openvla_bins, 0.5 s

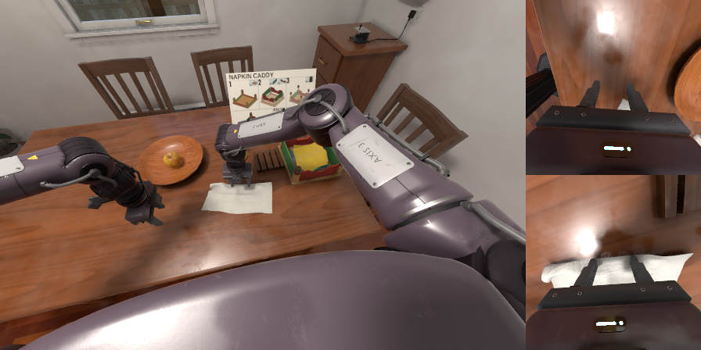R -97 38 756, 0 56 83, 100 -1 0, 61. L -339 129 573, 0 55 83, -20 -82 54, 49. Base. Head -12 56. Camera 666, 0 -56 -83

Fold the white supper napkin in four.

128 130 131 128 128 128 140 128 128 128 128 128 128 114 128 128 128 128 128
